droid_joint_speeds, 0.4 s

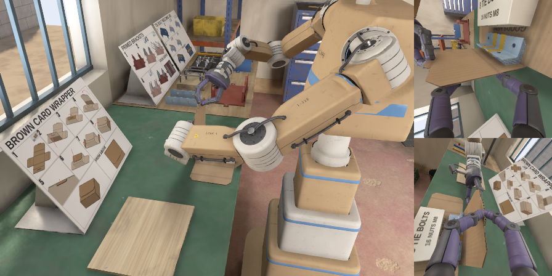R joints 40 27 -41 101 -51 -12 114, 454 -13 188, 33 85 -42, 90 -14 41, 0, tips 0 -5 144, 0 7 146. L joints 53 27 -62 58 -52 30 27, 470 74 93, 8 -91 -40, -9 40 -91, 50, tips 0 33 147, 0 -33 147. Torso joints 536. Base. Camera 259 987 664, 15 -84 -52, -98 -19 2

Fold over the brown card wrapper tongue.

[0.03, 0.09, -0.18, 0.13, 0.21, -0.10, -0.59, 1.00, 0.000, 0.000, 0.000, 0.000, 0.000, 0.000, 0.00, 0.00, 0.00, 0.01, 0.00, 0.00, 0.00, 0.61, 0.000, 0.000, 0.000, 0.000, 0.000, 0.000, -0.002, 0.000, 0.000, 0.000]
